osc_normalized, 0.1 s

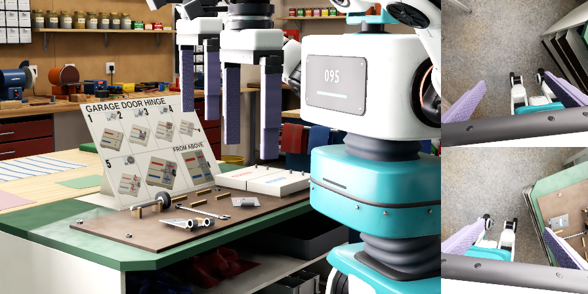R 344 -144 306, 0 0 -100, 0 -100 0, 128. L 355 116 283, 0 0 -100, 0 -100 0, 128. Base. Camera 731 984 437, -35 -92 -17, -93 36 0

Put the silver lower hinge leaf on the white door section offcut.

[0.000, 0.000, 0.000, 0.000, 0.000, 0.000, -1.00, 0.000, 0.000, 0.000, 0.000, 0.000, 0.000, -1.00, 0.045, -0.001, -0.098]
